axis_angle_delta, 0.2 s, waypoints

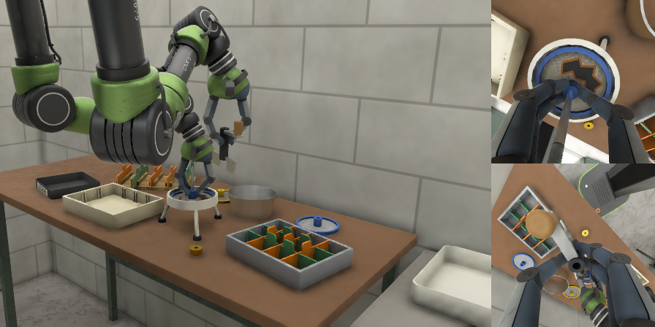R 432 9 300, -2 2 -100, -89 46 3, 6, tips 0 -11 145, 12 12 145, -12 12 145. L 484 239 107, -6 7 -100, 67 -73 -10, 11, tips 0 14 143, 12 -14 145, -12 -14 146. Base. Camera -127 -809 497, 58 77 -25, 80 -59 3

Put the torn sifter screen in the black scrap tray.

right position: 0.0 0.0 0.0; rotation: 0.14 0.04 0.99 0.2; gripper: 0.0; thumb: 0.0 2.7 -1.5; index: 0.0 -2.6 -1.5; middle: 0.0 -2.6 -1.5
left position: 0.0 0.0 0.1; rotation: -0.57 -0.81 0.11 0.8; gripper: 0.0; thumb: 0.0 -2.9 -1.7; index: 0.0 2.4 -1.2; middle: 0.0 2.5 -1.3
base: 0.0 0.0 0.0
